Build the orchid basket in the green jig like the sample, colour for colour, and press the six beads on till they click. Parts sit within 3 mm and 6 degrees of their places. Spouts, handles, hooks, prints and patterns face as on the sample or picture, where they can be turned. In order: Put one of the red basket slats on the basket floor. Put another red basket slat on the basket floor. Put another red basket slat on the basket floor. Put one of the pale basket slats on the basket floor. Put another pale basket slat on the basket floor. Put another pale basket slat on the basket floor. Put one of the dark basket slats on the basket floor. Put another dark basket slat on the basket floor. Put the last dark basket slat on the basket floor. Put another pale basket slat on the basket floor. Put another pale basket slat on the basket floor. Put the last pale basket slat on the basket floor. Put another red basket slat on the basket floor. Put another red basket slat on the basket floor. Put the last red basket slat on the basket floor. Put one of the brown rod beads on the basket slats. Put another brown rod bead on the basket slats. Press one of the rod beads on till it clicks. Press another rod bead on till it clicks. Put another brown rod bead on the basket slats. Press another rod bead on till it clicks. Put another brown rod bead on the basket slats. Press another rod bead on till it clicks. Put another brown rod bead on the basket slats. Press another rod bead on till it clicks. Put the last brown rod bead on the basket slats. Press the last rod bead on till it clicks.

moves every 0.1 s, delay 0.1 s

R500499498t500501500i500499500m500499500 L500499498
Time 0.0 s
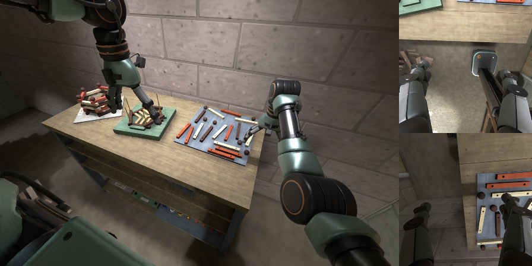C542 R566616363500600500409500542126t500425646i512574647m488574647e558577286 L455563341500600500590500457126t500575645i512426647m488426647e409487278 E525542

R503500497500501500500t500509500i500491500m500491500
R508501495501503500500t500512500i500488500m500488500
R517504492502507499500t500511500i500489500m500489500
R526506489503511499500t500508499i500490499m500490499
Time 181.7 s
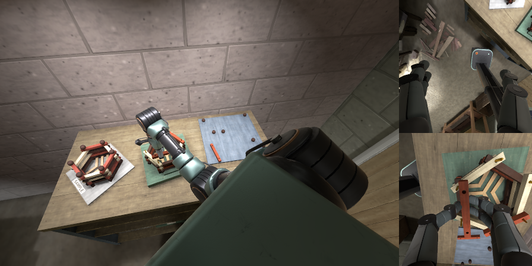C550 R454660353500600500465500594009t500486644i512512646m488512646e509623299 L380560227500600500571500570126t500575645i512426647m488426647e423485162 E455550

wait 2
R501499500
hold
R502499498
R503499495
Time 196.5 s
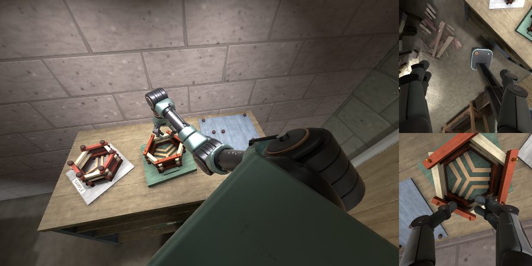C550 R461656378500600499401500510032t500475645i512524647m488524646e514614320 L381560227500600500571500570126t500575645i512426647m488426647e423485161 E455550

R564502509499497500500
R563504509499496500500
R562506509499496500500
R561507509499497500500
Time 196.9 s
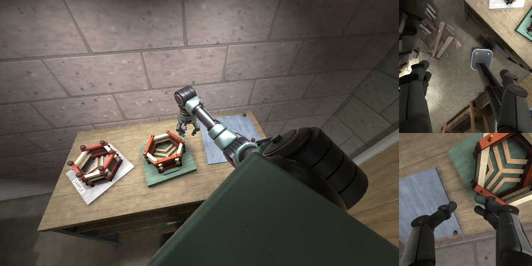C550 R489657382500600498400500505032t500475645i512524647m488524646e541616324 L380560227500600500571500571126t500575645i512426647m488426647e423485162 E455550

R563509508499497500500
R561510508499497500500
R561512507500496500500
R560513506500496500500
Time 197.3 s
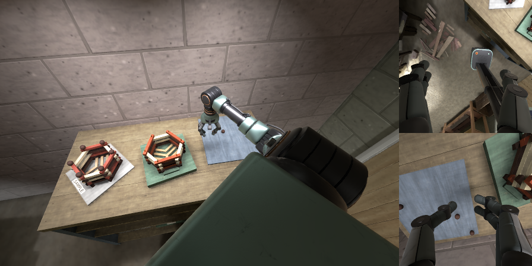C550 R516662386500600497400500500032t500475645i512524647m488524646e568607327 L380560227500600500571500570126t500575645i512426647m488426647e423485162 E455550

R561514506500497500500
R560514506500497500500
R562515505500496500500
R561515505500497500500
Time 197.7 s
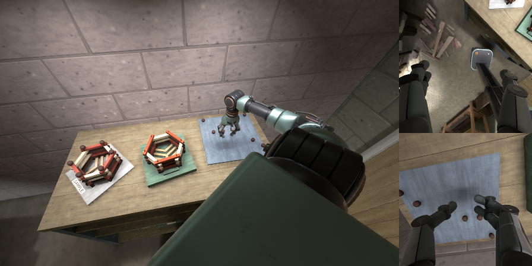C550 R546669390500600497400500493032t500475645i512524647m488524646e590587328 L380560227500600500571500571126t500575645i512426647m488426647e423485162 E455550

R560515504501497500500
R561516503501497500500
R560517503501497499500
R558519502501497499500
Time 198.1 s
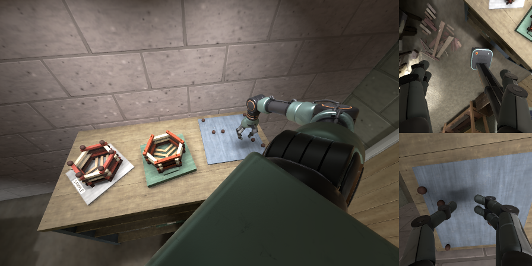C550 R570676392500600497401499489032t500475645i512524647m488524646e595579328 L380560227500600500571500571126t500575645i512426647m488426647e423485162 E455550

R552520500501497500500
R543519500501498500500
R534517499501499500500
R523513498501499500500
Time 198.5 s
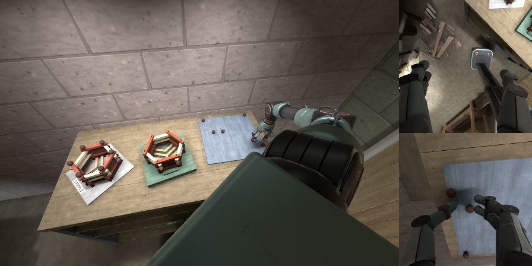C550 R593685393500600499401499485032t500475645i512524647m488524646e594585325 L380560227500600500571500570126t500575645i512426647m488426647e422485162 E455550

R514508498501499499500
R507504498
R503501498
hold
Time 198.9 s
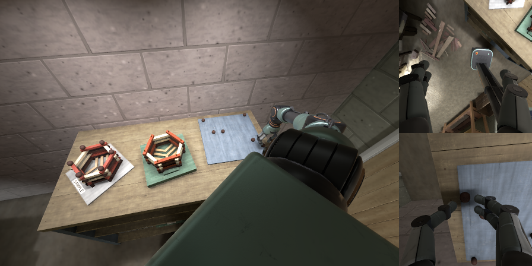C550 R600689393500600499401500484032t500475645i512524647m488524646e591590325 L380560227500600500571500571126t500575645i512426647m488426647e423485162 E455550

hold
hold
hold
R499498499
hold
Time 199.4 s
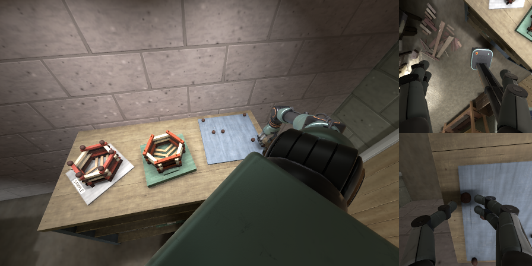C550 R600689393500600500401500484032t500475645i512524647m488524646e591590325 L380560227500600500571500570126t500575645i512426647m488426647e423485162 E455550

hold
R500501499
R501505499
R501509498501500500500
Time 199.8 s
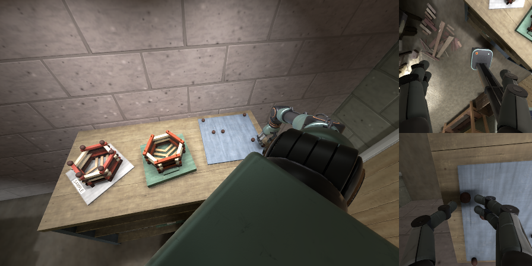C550 R600690393500600500401500484032t500475645i512524647m488524646e590591325 L380560227500600500571500570126t500575645i512426647m488426647e422485162 E455550

R500511498t500502500i500497500m500498500
R501511499t500504499i500496499m500497499
R500510499500500500500t500502500i500497500m500497500
R500506499t500503500i500495500m500496500
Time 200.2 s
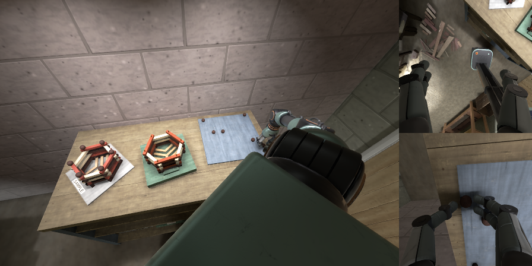C550 R600695393500600500401500484027t500478645i512522646m488522646e586595326 L380560227500600500571500570126t500575645i512426647m488426647e422485162 E455550

R500503498t500503501
Ri500495500m500496500
Rt500504500m500496500
R500499499t500504499i500496499m500497499
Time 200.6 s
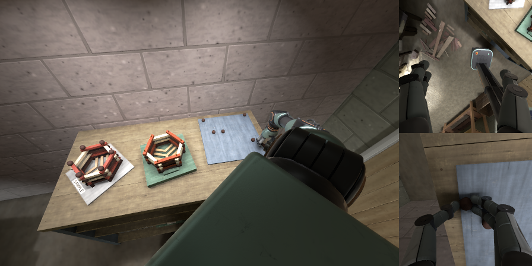C550 R600697393500600500401500484020t500480645i512517647m488518646e584596327 L380560227500600500571500570126t500575645i512426647m488426647e423485162 E455550

Rt500511496i500491497m500492498
Rt500513495i500489496m500491497
R500498499
R501494499t500510496m500493498
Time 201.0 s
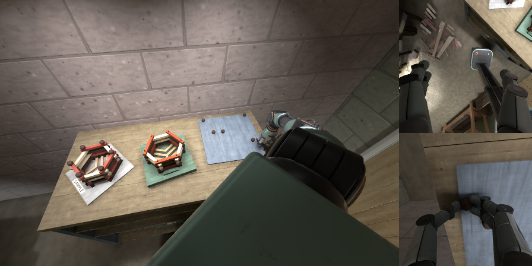C550 R600697393500600500401500484015t500483645i512516646m488515646e583596327 L380560227500600500571500570126t500575645i512426647m488426647e423485162 E455550

R500489499t500509497i500492497m500494498
R497483499t500508497m500495498
R492478499i500493498m500495499
R482477500t500507498m500496499
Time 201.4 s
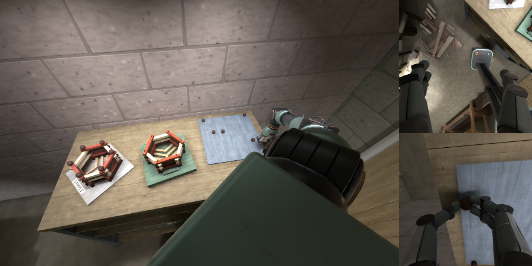C550 R599690393500600500401500484015t500483645i512516646m488515646e591590325 L380560227500600500571500570126t500575645i512426647m488426647e423485162 E455550

R471479500
R459480501
R449480502t500506498i500494498
R444480503m500497499
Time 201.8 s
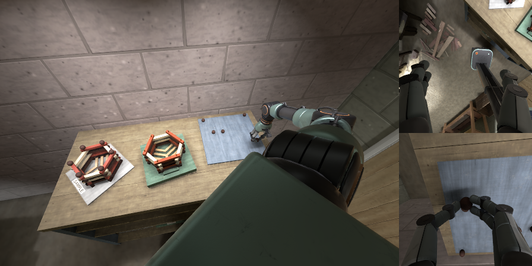C550 R584683394500600500401500484016t500483645i512516646m488515646e594584325 L380560227500600500571500570126t500575645i512426647m488426647e422485162 E455550

R443480503t500505498
R441480503i500495498
R442481503
R442481503t500505498m500498499
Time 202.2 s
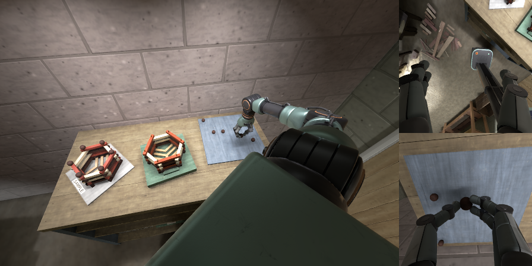C550 R555673396500600500401500484016t500482645i512515646m488515646e589589328 L380560227500600500571500570126t500575645i512426647m488426647e423485162 E455550

R442481503
R441481503
R441483503t500506498m500497499
R440484502i500494498m500496499
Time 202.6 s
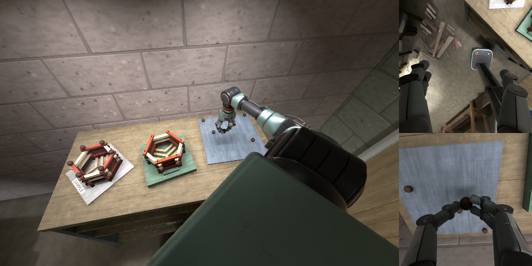C550 R533666397500600500401500484016t500482645i512516646m488516646e577599329 L380560227500600500571500570126t500575645i512426647m488426647e423485162 E455550

R440484501t500507498
R440485501i500493498
R439487501m500496499
R439489500
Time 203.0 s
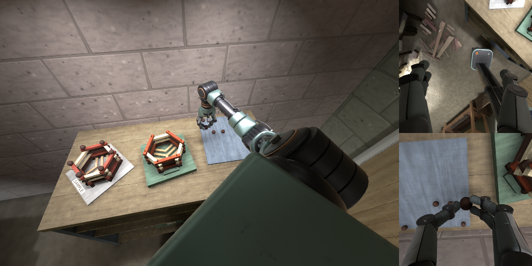C550 R506660399500600500401500484016t500483645i512516646m488515646e553609332 L380560227500600500571500570126t500575645i512426647m488426647e423485162 E455550

R440490499
R439492498t500506498i500494498m500497499
R442495498t500505498i500495498
R445497497
